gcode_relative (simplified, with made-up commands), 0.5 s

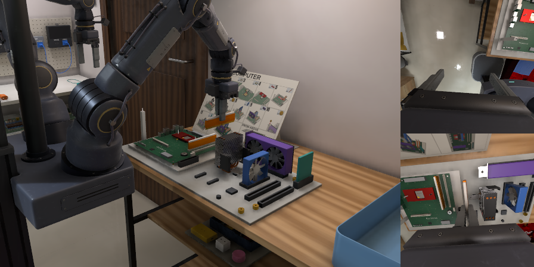R 514 -166 935, 0 0 -100, -2 -100 0, 6. L 315 348 1073, 0 0 -100, 0 -100 0, 110. Base. Camera -345 -1014 1315, 63 70 -34, 74 -67 0

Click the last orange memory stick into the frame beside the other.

T1 G91 G1 X14.7 Y76.4 Z-63.5 A0.0 B0.0 C0.0 S0.0
T2 G91 G1 X-0.1 Y0.4 Z-0.1
